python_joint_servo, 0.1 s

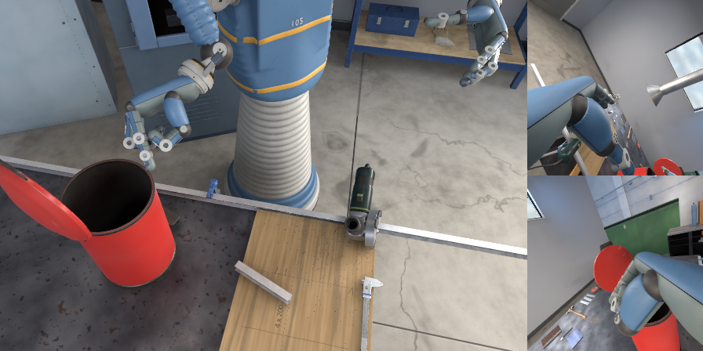R joints 165 32 -12 121 63 70 13, 593 -756 1378, 66 -46 -60, -48 -87 14, 0, tips 37 70 129, 32 77 198, 11 70 120, -19 65 107. L joints 140 39 27 104 68 -28 -34, 724 79 1464, -9 -99 -8, -97 7 25, 154, tips 26 17 196, 37 -167 199, 7 -168 200, -22 -169 194. Torso joints 440. Camera 1233 -859 2071, -52 34 -78, 54 84 0
right.servo_j([2.878, 0.554, -0.201, 2.103, 1.095, 1.226, 0.227])
right.gripper.move(0.000)
right.move_thumb(0.037, 0.070, 0.129)
right.move_index(0.032, 0.077, 0.198)
right.move_middle(0.011, 0.070, 0.120)
right.move_ring(-0.019, 0.065, 0.107)
left.servo_j([2.435, 0.674, 0.475, 1.817, 1.192, -0.488, -0.589])
left.gripper.move(0.154)
left.move_thumb(0.026, 0.017, 0.196)
left.move_index(0.037, -0.167, 0.199)
left.move_middle(0.007, -0.168, 0.200)
left.move_ring(-0.022, -0.169, 0.194)
torso.move(0.440)

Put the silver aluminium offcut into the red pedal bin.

right.servo_j([2.862, 0.614, -0.189, 2.144, 0.914, 1.107, 0.221])
right.move_thumb(0.038, 0.071, 0.129)
right.move_index(0.031, 0.077, 0.198)
right.move_middle(0.010, 0.070, 0.120)
left.servo_j([2.435, 0.672, 0.475, 1.816, 1.191, -0.489, -0.587])
